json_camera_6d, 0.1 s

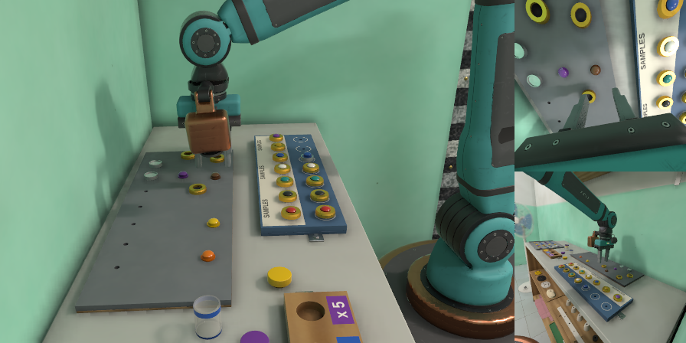R -83 -21 878, 2 91 42, 100 -3 2, 43. Camera 414, -2 -91 -42
{"arm": {"position": [-0.083, -0.021, 0.878], "rotation": [-0.029, -0.421, 0.907, 0.999, -0.034, 0.017], "gripper": 0.043}}

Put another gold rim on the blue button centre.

{"arm": {"position": [-0.111, -0.007, 0.866], "rotation": [-0.030, -0.417, 0.908, 0.999, -0.029, 0.020], "gripper": 0.043}}
